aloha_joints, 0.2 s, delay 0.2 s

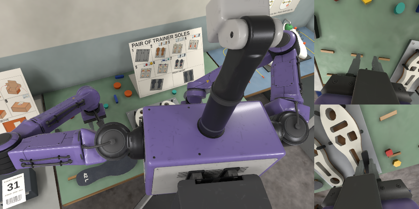R joints 112 20 47 123 75 58 -108, 345 -66 81, 0 0 -100, 12 -99 0, 17. L joints 121 96 35 130 -83 -87 79, 340 361 79, 1 -1 -100, 28 -96 2, 36. Torso joints 823. Base. Camera -231 190 968, 60 -10 -79, -10 -99 5
[2.106, 1.682, 0.616, 2.266, -1.447, -1.514, 1.381, 0.39, 1.961, 0.342, 0.818, 2.143, 1.313, 1.012, -1.883, 0.18, 0.823, 0.000, 0.000, 0.000]

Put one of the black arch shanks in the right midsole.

[2.115, 1.913, 0.744, 2.026, -1.374, -1.651, 0.987, 0.39, 1.900, 0.211, 0.856, 2.046, 1.327, 1.003, -2.014, 0.00, 0.823, 0.000, 0.000, -0.001]
